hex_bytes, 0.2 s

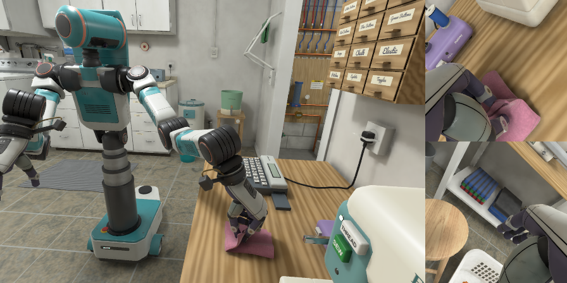R -457 313 431, 0 100 0, -6 0 -100, 93, tips 15 -10 122, 21 103 119, 4 105 123, -13 105 119, -28 101 98. L 79 377 396, -19 98 7, -93 -20 30, 0, tips 19 -44 120, 21 -59 122, 6 -37 87, -9 -31 78, -18 -32 70. Camera 402, 1 35 94, 100 -4 0

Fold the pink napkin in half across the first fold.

7FF7FF8008008008010008008008008008008008008008008008008008008008007E67A678E7FB80B7C0FFF800800800800800800800800800800800800800800800
